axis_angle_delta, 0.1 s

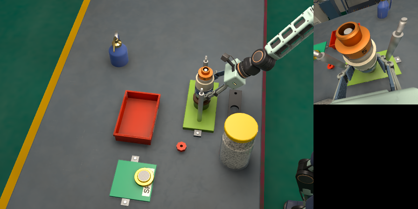R 615 -56 121, 69 11 -71, 14 -99 -1, 74. Camera 444 967 1416, 21 -56 -80, -95 -30 -4

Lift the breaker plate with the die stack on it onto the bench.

position: -2.1 -0.3 0.7; rotation: 0.12 -0.99 0.05 0.7; gripper: 6.4
